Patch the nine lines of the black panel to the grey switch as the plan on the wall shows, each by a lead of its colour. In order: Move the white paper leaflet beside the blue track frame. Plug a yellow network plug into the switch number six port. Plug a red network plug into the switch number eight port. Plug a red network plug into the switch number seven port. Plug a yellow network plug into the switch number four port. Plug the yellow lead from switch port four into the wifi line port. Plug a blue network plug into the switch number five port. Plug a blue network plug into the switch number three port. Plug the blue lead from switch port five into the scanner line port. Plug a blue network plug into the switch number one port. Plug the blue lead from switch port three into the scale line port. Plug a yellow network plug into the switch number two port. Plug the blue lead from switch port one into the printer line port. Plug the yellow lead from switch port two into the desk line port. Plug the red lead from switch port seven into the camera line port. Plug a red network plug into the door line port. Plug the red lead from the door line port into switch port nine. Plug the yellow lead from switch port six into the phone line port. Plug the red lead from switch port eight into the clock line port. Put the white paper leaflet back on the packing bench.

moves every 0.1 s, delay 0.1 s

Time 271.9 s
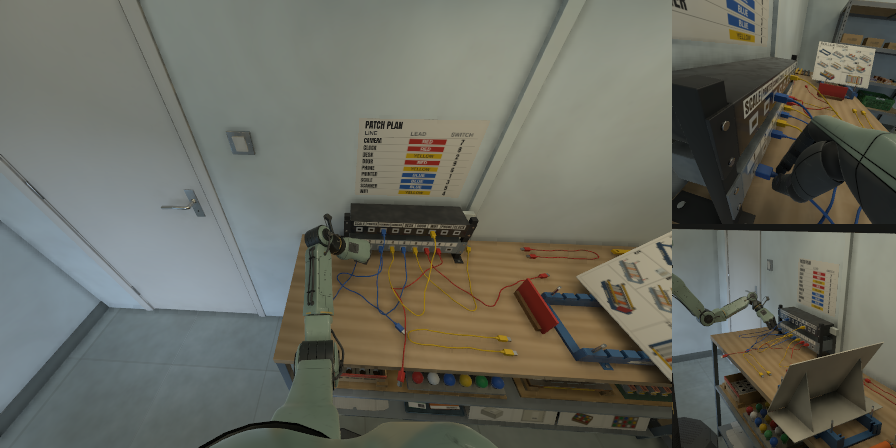C542 R520678406509589545599497486000t519545649i522565651m508553590r486548579e487652298 E457541

R500500502t502524491i504476490r500500496
R499500509t502525491i504476490m500500496
R498499516t500520493i500481492m500500496r500500497
R497499519501499500500t501518494i502481493m500500496r500500497
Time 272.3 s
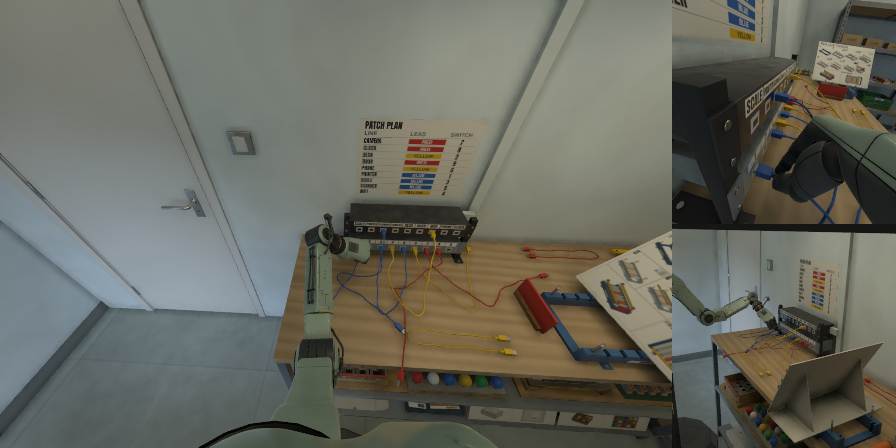C541 R520679408509589545599497486000t518546649i522564651m508553585r486548576e487651299 E457541

R497500520t505518494m500500496r500501497
R497501517t507512497i503485495m500500499
R496502517t507508499i502489497m500500501r500501500
Rm500500503r500500502
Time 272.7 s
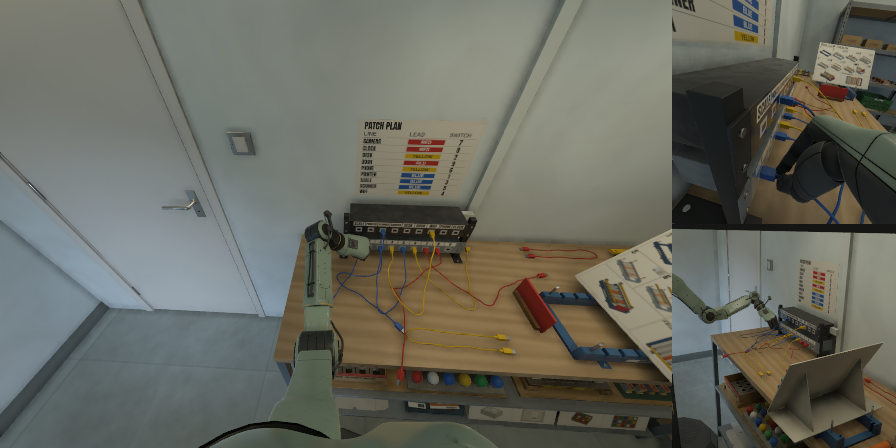C541 R520678411509589544599497485000t513547648i522565651m508553581r486549572e486649304 E457541

Rm500500503r500500503
hold
hold
R499503507t507506499i502489497m500500501r500499501
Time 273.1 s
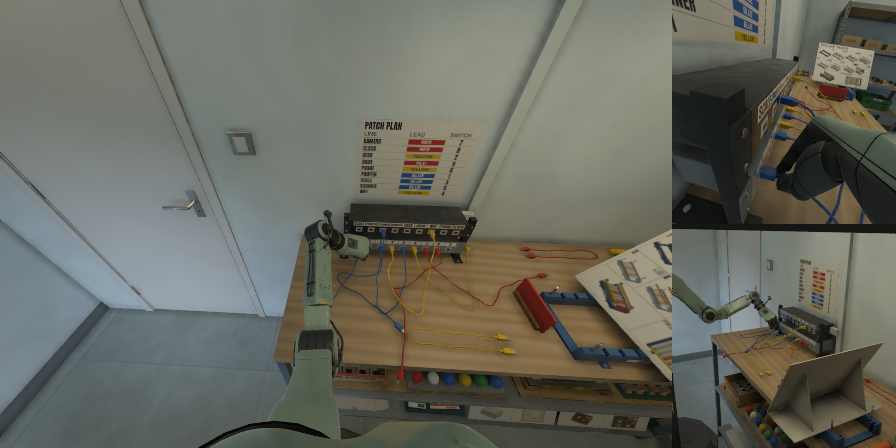C541 R520678411510589544599497485000t513548649i522566651m508553584r486549575e486648304 E457541

R501504499t507500499i501496498m500500503r500499502
R500504498t506493500i500505499m500500504r500499504
R499502499t505502500i500499499m500500504
R499494496t503501500i500501498
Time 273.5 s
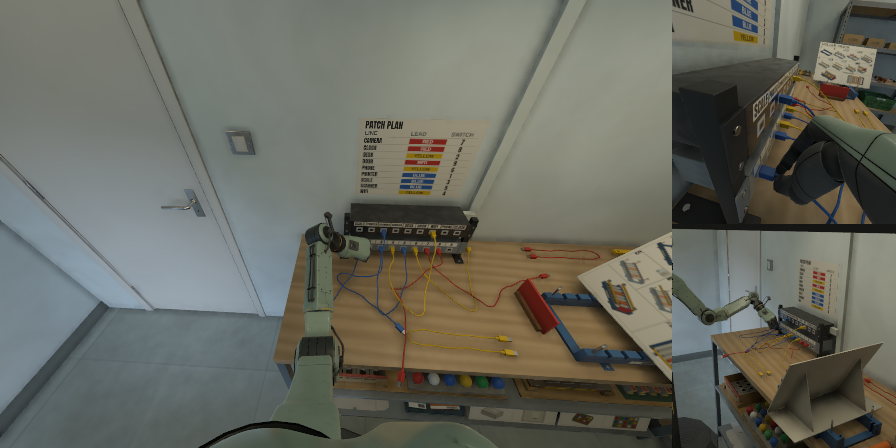C542 R520678408509589545599497486000t519544649i522568651m508553588r487548578e487651299 E457541

R500485493499499499500t501498500i500504498
R501481488495498498500t500492500i499509499
R501481483492496497500t499498500i499503501
R502486481489493496500t499497500i499502501
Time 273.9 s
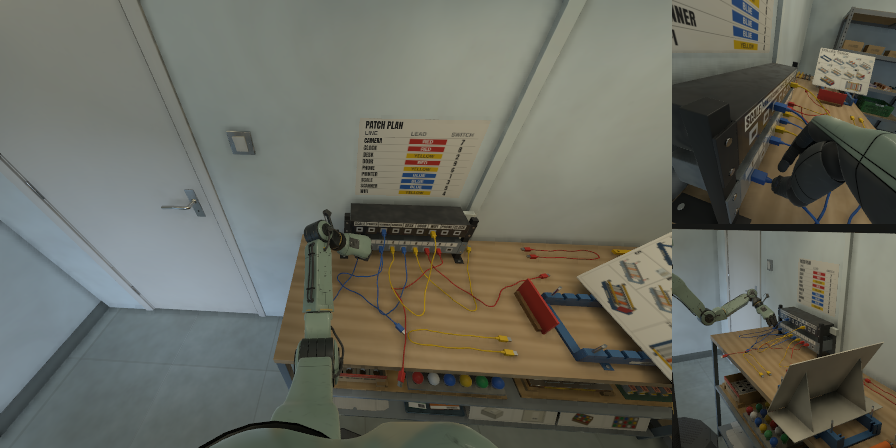C542 R521672404510591541599495489003t520541649i521573649m508553590r487548579e487651299 E457541

R504493480486492494500t500495500i499503500
R505497479484492494500t500491500i499508500
R504498478484491494500t500492500i499508500
R505497476485491494500
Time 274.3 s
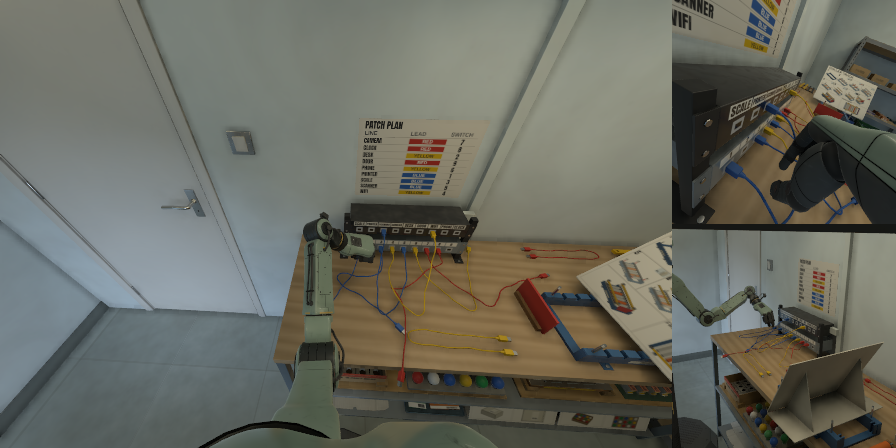C542 R522669394513596523599486504012t519534649i520578650m508553590r487548579e487652297 E457541

R506497473485491494500
R507498472485491495500
R508500473484492495500
R510502474484492495500
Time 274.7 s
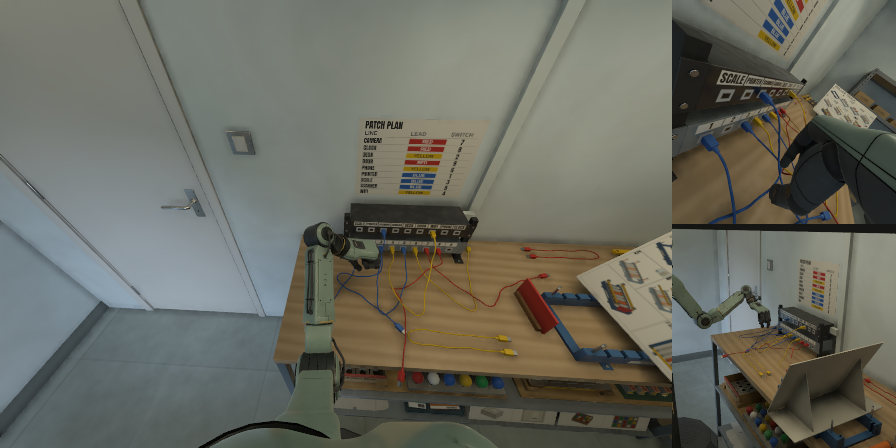C542 R525668382519598503596480521016t519531649i520581650m508553590r487548579e487655293 E457541

R512502475484492495500
R513503475484492495500
R513505475484491495500
R513506475485491494500
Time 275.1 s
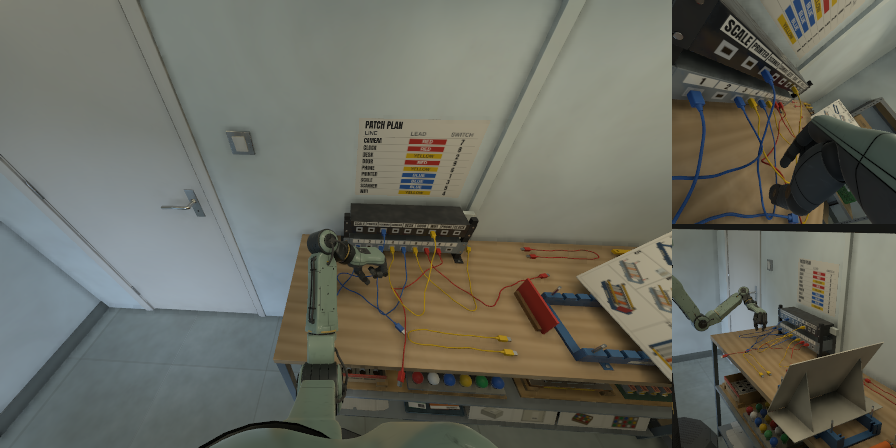C542 R531669369528594482590481538016t519531649i520581650m508553590r487548579e488658288 E457541

R513506474485491494500
R511503474485491495500
R509501474484492496500
R507500475483494497500
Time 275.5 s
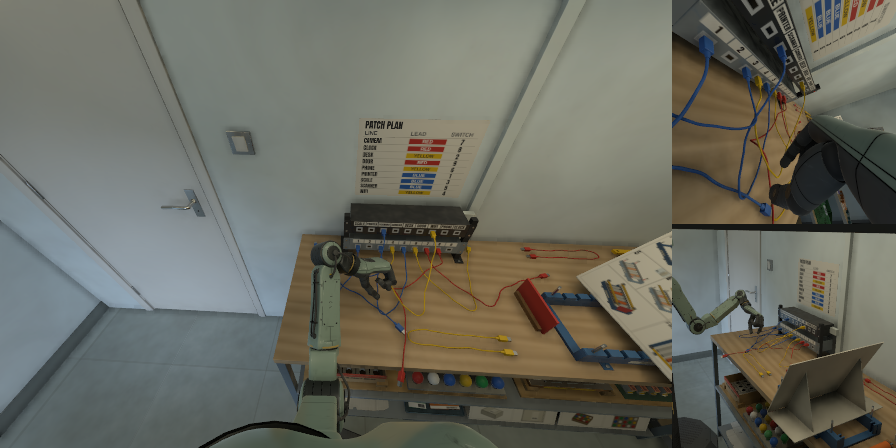C542 R537671357539586466582485555016t519531649i520581650m508553590r487548579e489662280 E457541

R505500477483496498500
R502505481485497499500
R501510485488498499500
R500516490493499500500
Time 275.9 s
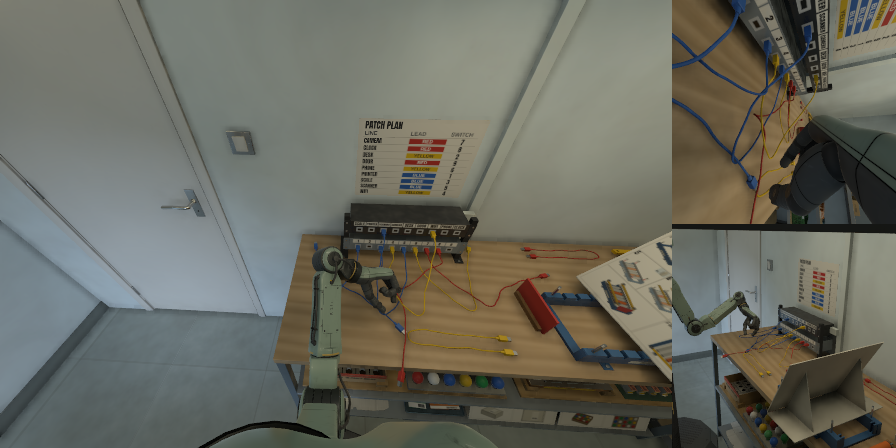C542 R539672347543575449578497562016t519531649i520581650m508553590r487548579e490663277 E457541

R500518495497499500500
R500512498
hold
hold
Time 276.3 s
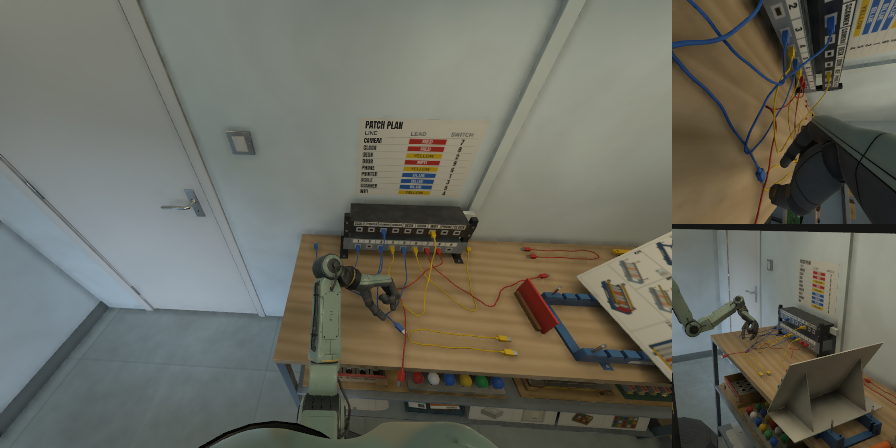C542 R539677344544572446577499563016t519531649i520581650m508553590r487548579e489665274 E457541

hold
R508504496500499500500t500504500i500497500
R516510492500498500500t500505500i500496500
R520517490500497500500t501501500i500499500
R520522490500496500500t501510498i501491498m500500498r500500499
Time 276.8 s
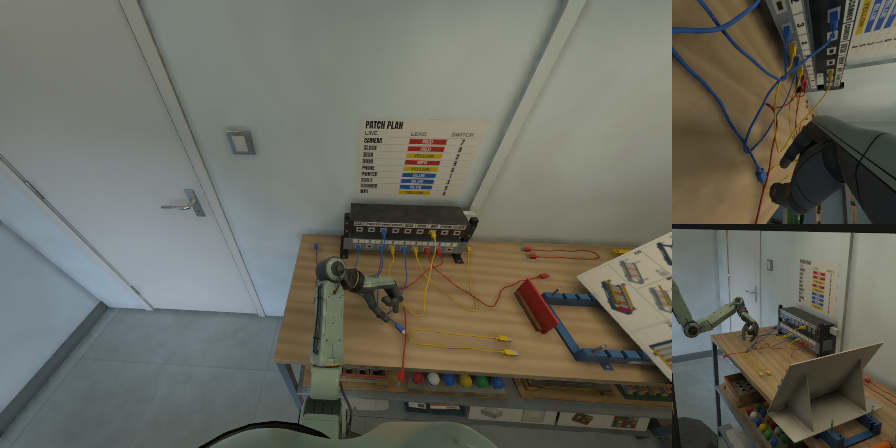C542 R542679343545572447577500564012t519534649i520579650m508553590r487548579e491666271 E457541

R515522492500496500500t500501500i500499500m500499500r500500501
R508519495500497500500t500505499i500495499m500499500r500501500
R503515498t501513496i502487496m500500497r500501497
R501511500t500497501i500502501m500501500r501500500
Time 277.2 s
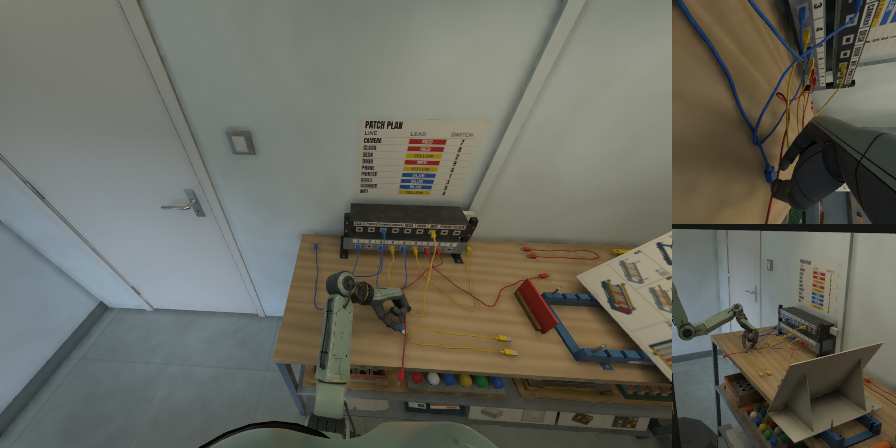C542 R549689340547572449573500568005t520539648i521575649m508552589r486548580e492668264 E457541

R500507500i499506502r500499501
R500505499t501492502i499507502
Rt500497501m500500501
hold
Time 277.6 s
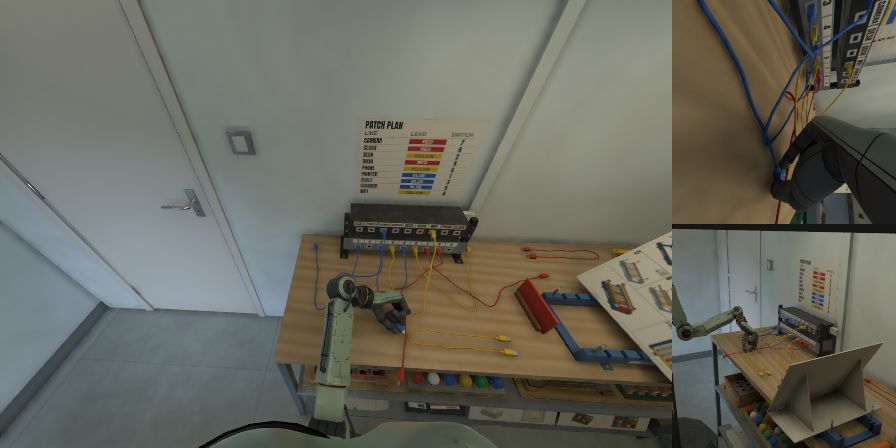C542 R549692340548572449573500568009t519536649i521575650m508553589r487548579e492668263 E457541

Rt500501500i500501500
R500500500
R501501500500501500500i500499500
R501501501500502500500
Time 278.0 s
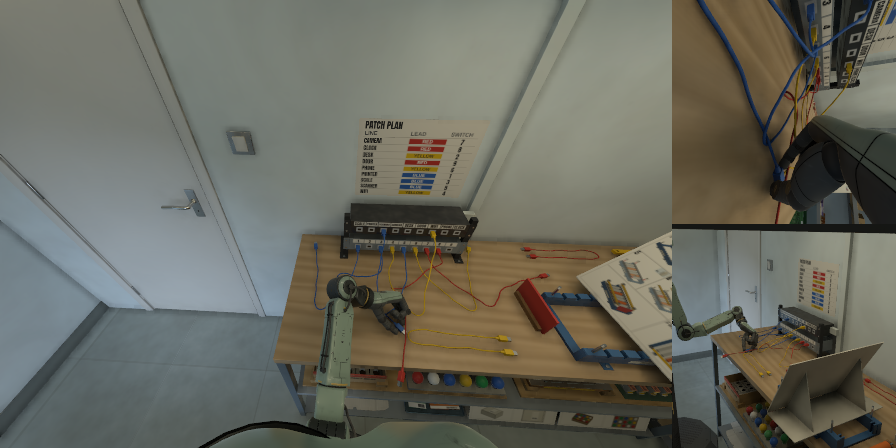C542 R549692340548572449573500568010t519536649i521577650m508553590r487548579e492668263 E457541

R501501501500502500500
R500502500
hold
hold
Rt500503500i500498500
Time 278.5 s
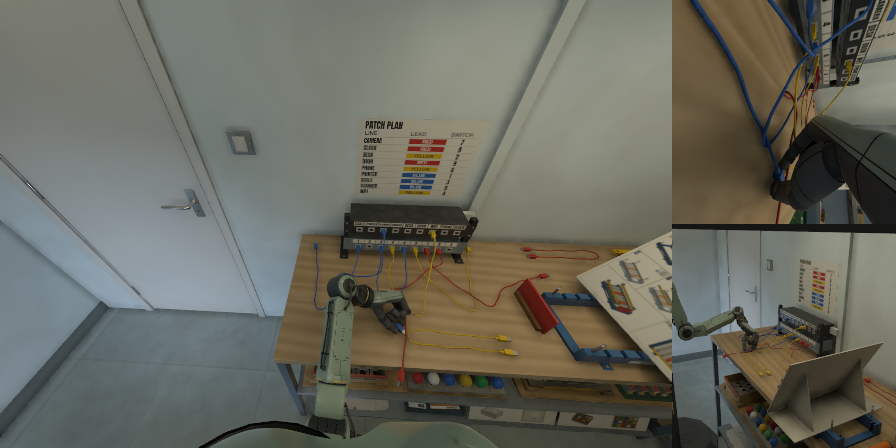C542 R549692340547572448574499567009t519536649i521576650m508553590r487548579e492668264 E457541

Rt500506500i501495500
Rt500506500i501494500
Rt500506500i501493500
Rt500501499i501496499
Rt501512496i502486495m500500498r500501499
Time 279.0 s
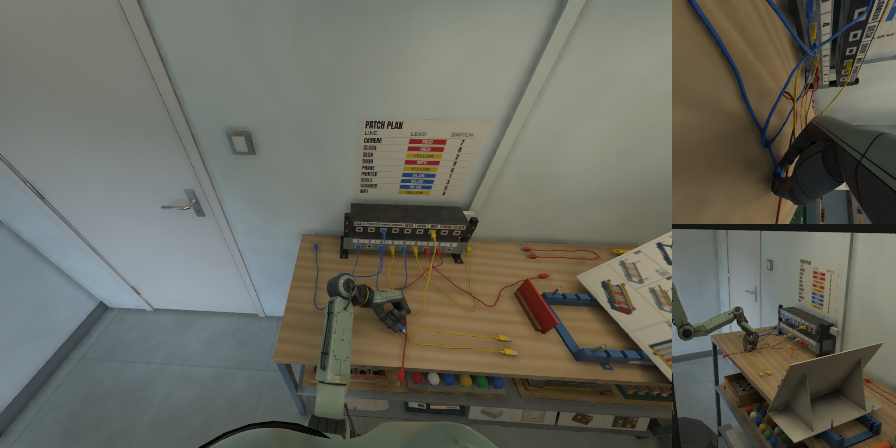C542 R549692340547572449574499567003t519541649i521574651m508553590r487548579e492668264 E457541

Rt503524491i505475490m500500496r500500497
R500502499t504531487i506467486r500500496
Ri506468486m500500496
Rm500500496r500500497
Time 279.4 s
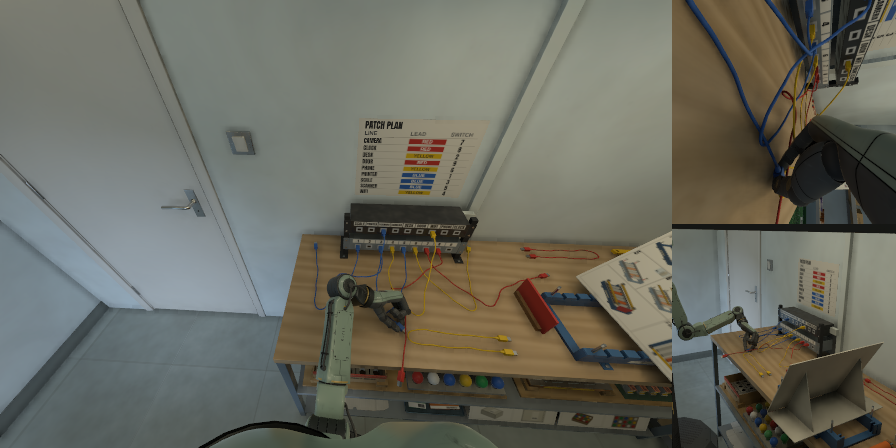C542 R549692340547572449574499567000t519544648i522572651m508553586r487548577e492668264 E457541

R499502500m500500496r500500497
R497500502m500500496r500500497
R494498505m500500496r500501497
R494496507t504526489i505471487r500501497
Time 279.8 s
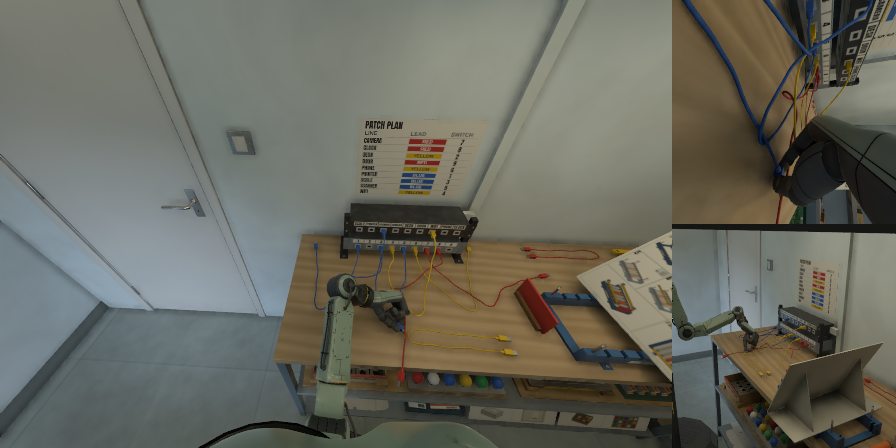C542 R549692340547572448574500567000t519544648i521572650m508553581r487548573e492668264 E457541

R495495506t503519493i504478491m500500497r500501497
R497491503t502512496i501484494m500500497r500501497
R499486501t504513496i499485495m500501497
R500478500r500502498
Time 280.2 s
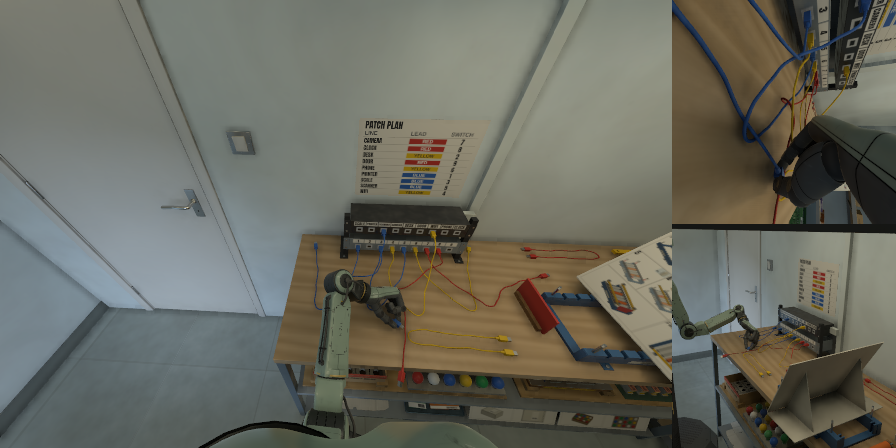C542 R547689342547572448574500567000t518543648i522571650m508553577r486550569e491667267 E457541

R500471500
R500472500
R500479500
R500488500
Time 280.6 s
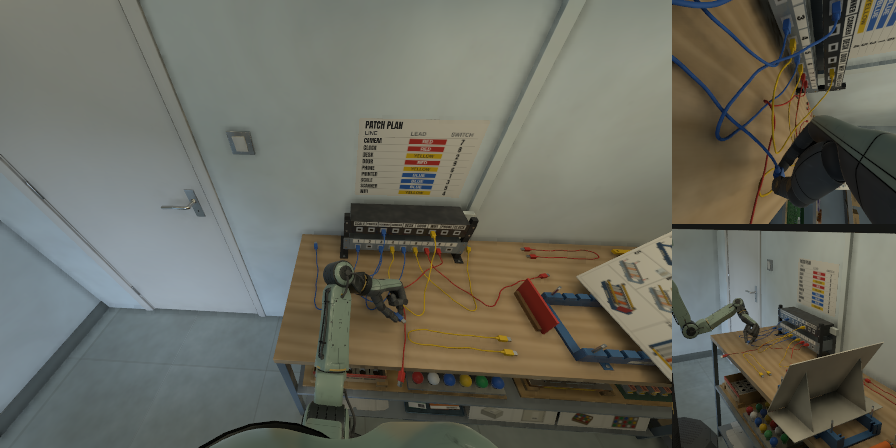C542 R547678343547572449574500567002t519542648i521571650m508554575r486552567e492666270 E457541

hold
hold
hold
R500494502500498500500t504519494i503482494
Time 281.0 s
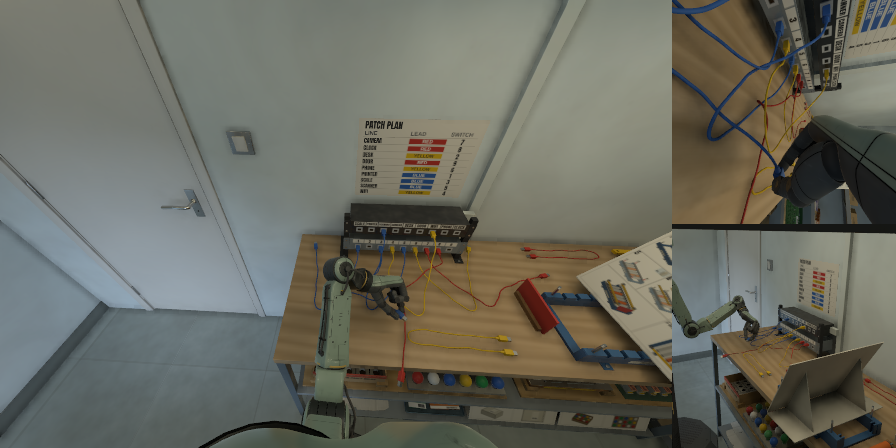C542 R547675343546572448574500567002t519542648i521571650m508554575r486552567e492665271 E457541

R499487505500494500500t503520493i503481493
R497486508501489500500
R496489511501485500500t503520493
R494491513501483500500t504522492i504478492
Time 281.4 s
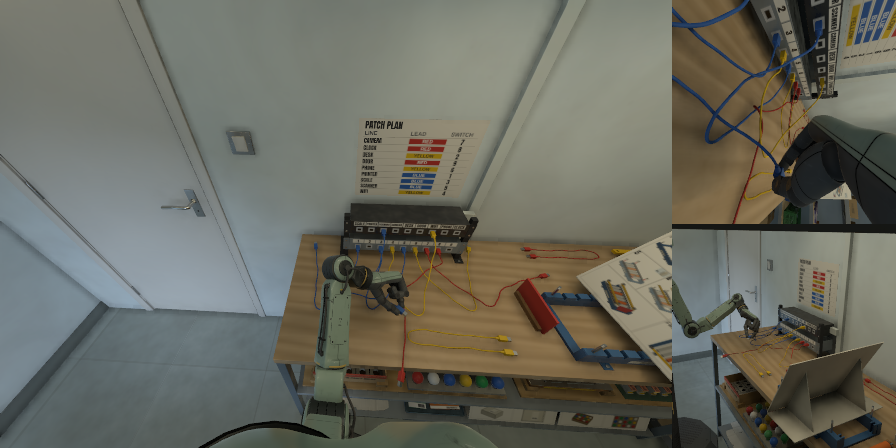C542 R546671345551572453568500573001t519543648i521571650m508554575r486552567e492665271 E457541

R494492514501482500500t505526490i505474490
R493492514501482500500t505530488i505471487
R493492514502482500500t506533485i504467484
R493492515502482500500t507536483i502463481
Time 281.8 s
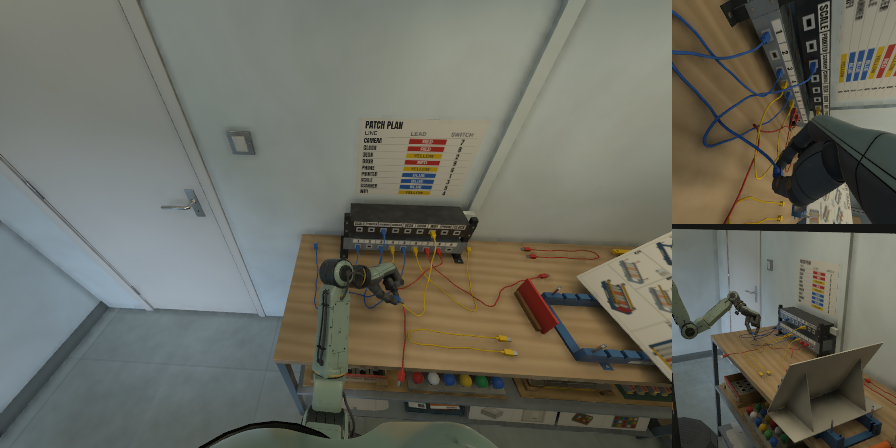C542 R544667352562572469546499589000t519543648i527571651m508554575r486552567e491667267 E457541

R493492515502482500500t510540480i505460478
R493491515501482500500
R494491515501482501500i508461479
R494492516501482501500
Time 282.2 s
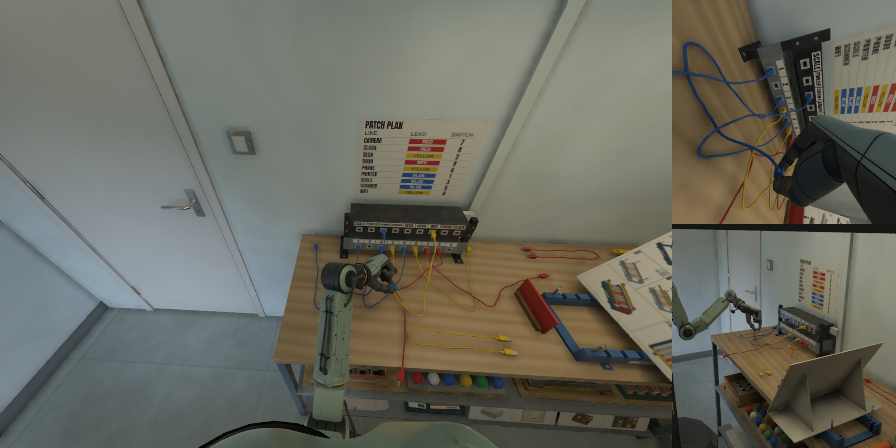C542 R541663359568573489520497598000t518543648i521571650m508554575r486552567e492667265 E457541

R493492517501482501500
R493492517501482501500
R493492516500482501500
R493492516500482501500
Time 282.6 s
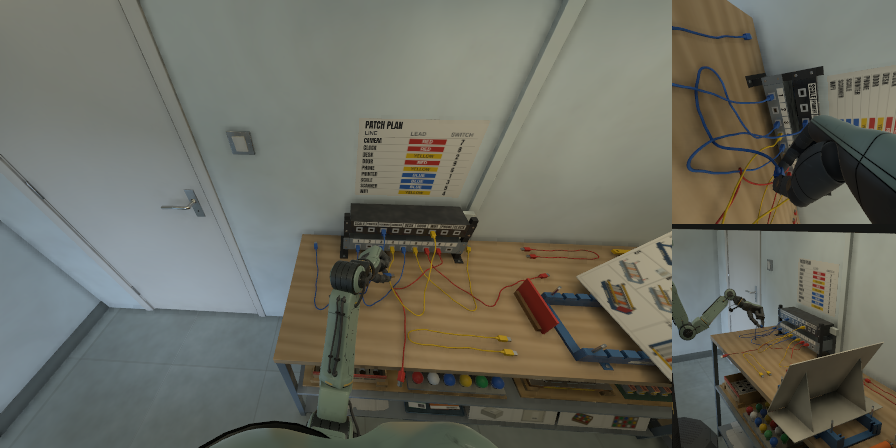C542 R538660368567573508493496600000t518543648i521571650m508554575r486552567e493667266 E457541

R493493516501482501500
R492494516501482500500
R492493516501482500500
R492493515501482501500
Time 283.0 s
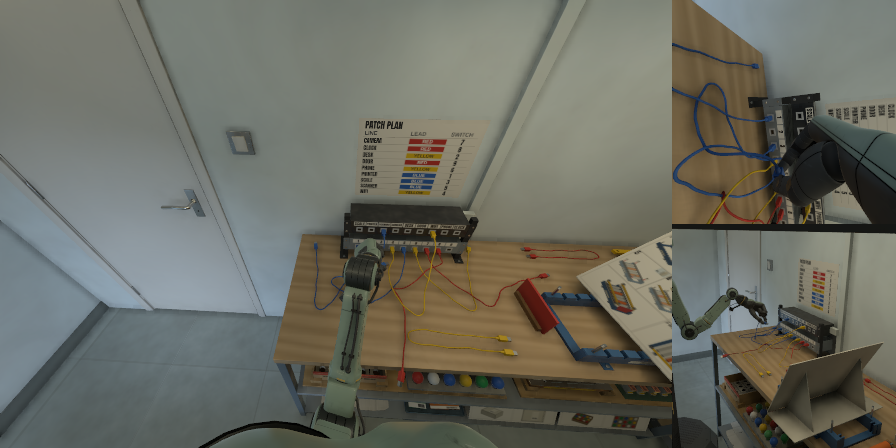C542 R535657376563574526466496594000t518543648i521571650m508554575r486552567e496666268 E457541

R492494515501482501500
R493494515502482500500
R493494515502482500500
R494494515502482501500
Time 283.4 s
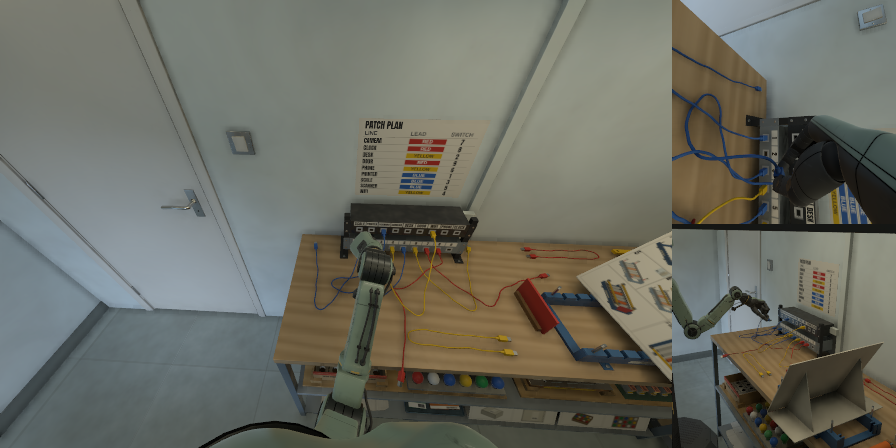C542 R531654383553573544441494581000t518543648i521571650m508554575r486552567e500664273 E457541

R494495514502482501500
R494496514501482501500
R494497514501482501500
R494496514500482501500
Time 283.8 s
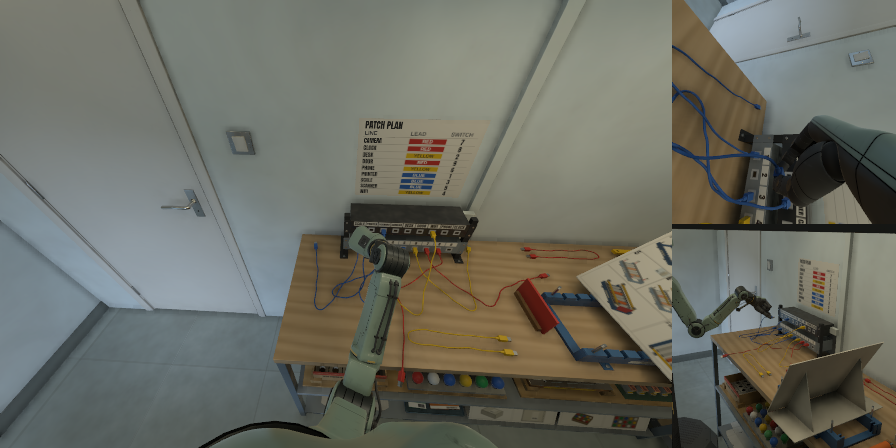C542 R527652391538572558421492561000t518543648i521571650m508554575r486552567e505661278 E457541

R495496513500482501500
R495496512500482500500
R495496512500482500500t511540480
R496496511500482500500
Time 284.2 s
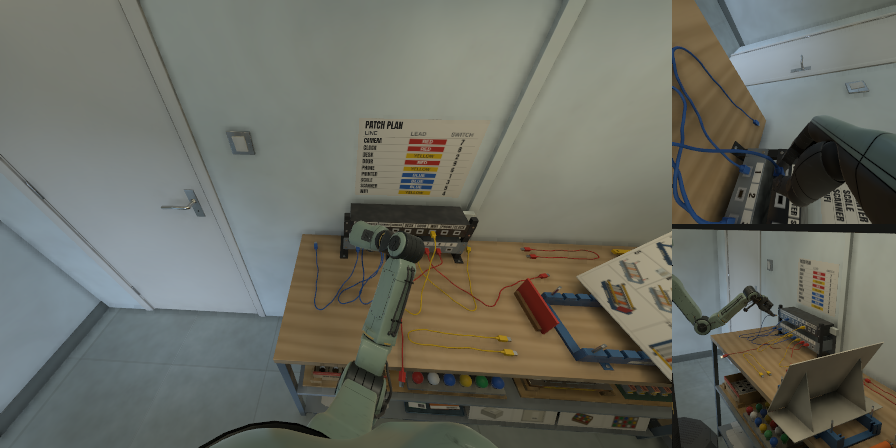C542 R524650397520572567407492537000t518543648i521571650m508554575r486552567e512656286 E457541

R496498511501483501500
R496501510501485501500
R497505509501488501500
R498511508501492500500
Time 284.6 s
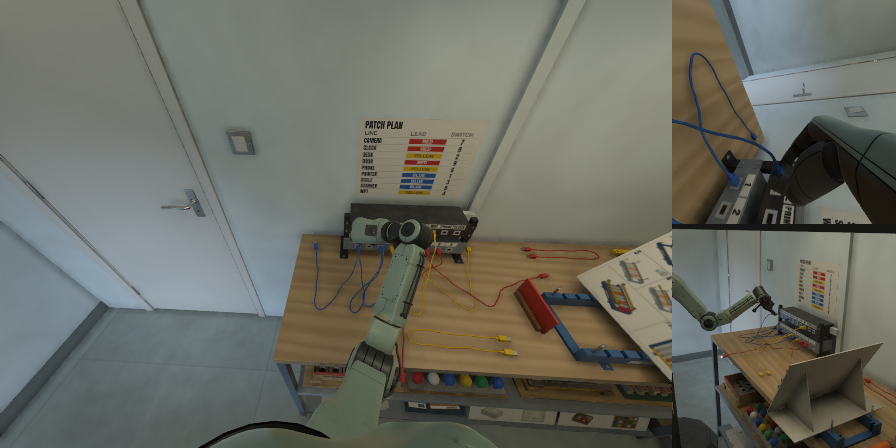C542 R521649402502571570401491512000t523543649i521571650m508554575r486552567e517649294 E457541

R499514506500496500500t504538482i508464482
R499509503t502532486i506470486m500500499r500501499
Rt501525491i504477491m500501498r500501498
R500500500500500500500t501519493i503482493m500501499r500501499
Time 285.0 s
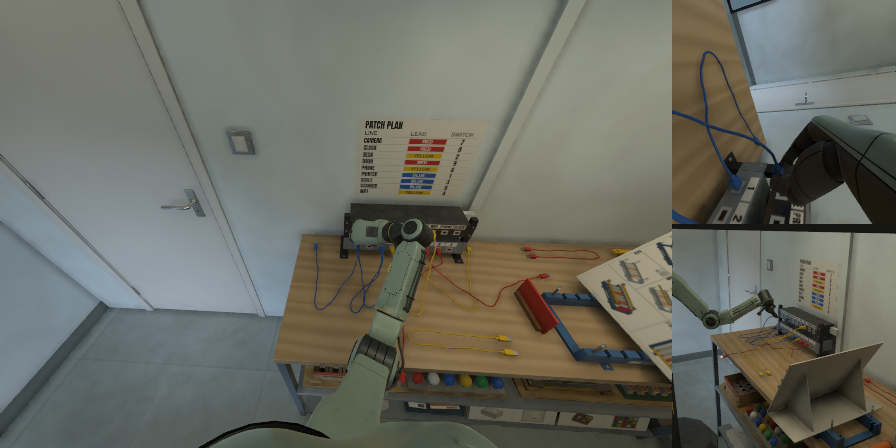C542 R521654405496571571401490504000t523543649i521571650m508554575r486552567e518647296 E457541

hold
Rt501520493m500499501r500500501
hold
hold
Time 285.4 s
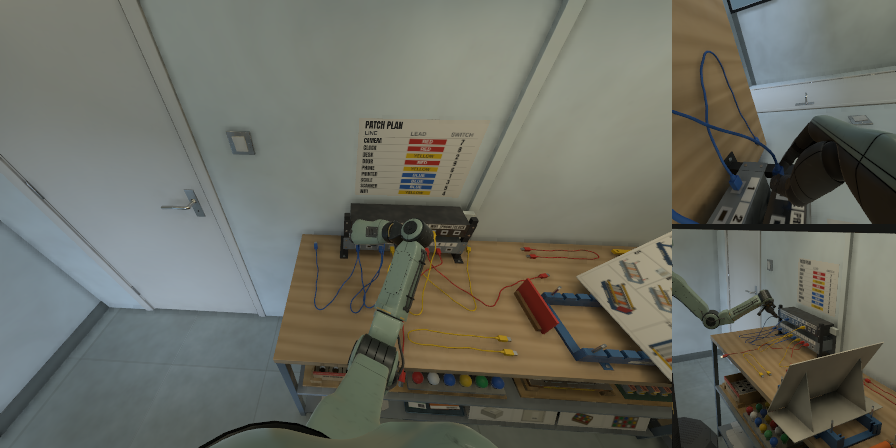C542 R521654405496571571401490504001t523543648i521572650m508555574r486553566e518647296 E457541

hold
R500500502501497498500
R501500505501494495500
R501500507500493494500
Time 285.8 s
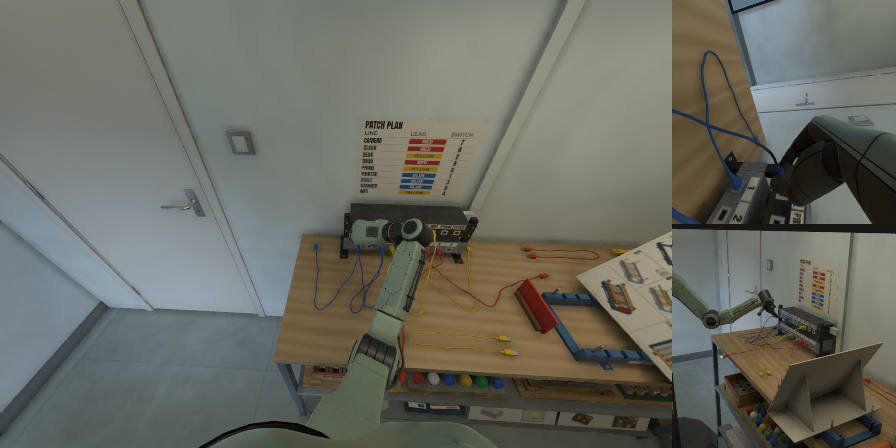C542 R521654405496570571400492502001t522543649i521572650m508554575r486553567e518647297 E457541

R501501507500493494500t500519493i503480493m500500501r500499501
R501500505500494495500
R500500503500497497500
R500499504500499499500
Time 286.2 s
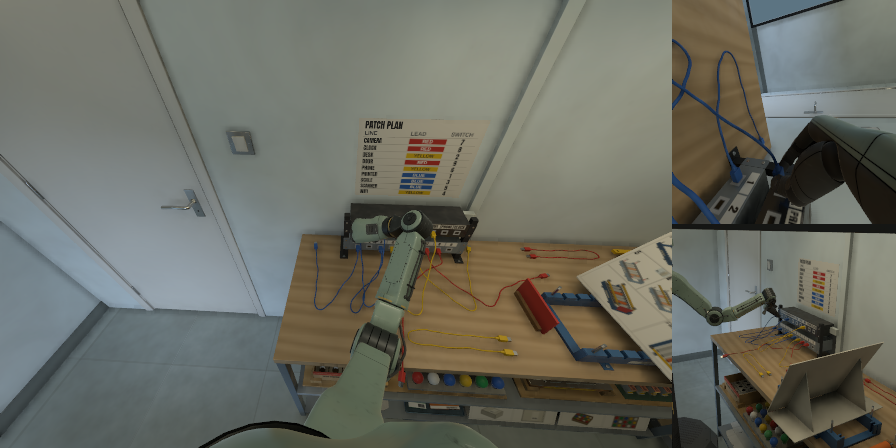C542 R521654408494570571400500492001t521543648i521572650m508554575r486552567e520642302 E457541

R500500506
R500500507
R501500506500499500500
R501500506500498500500
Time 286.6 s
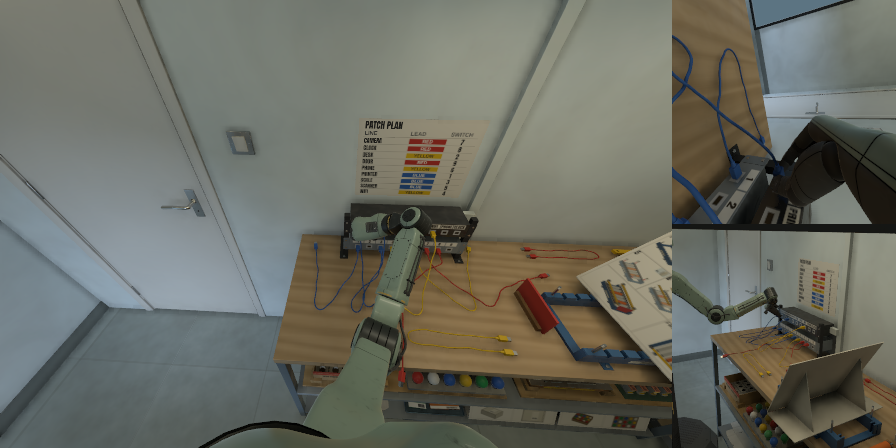C542 R521654410494570571400501491001t521543648i521572650m508554575r486552567e520640304 E457541

R501501508501498500500t501523492i505476491
Rt501527489i505472488
Rt501531487i505468486
Rt504534484i502464482
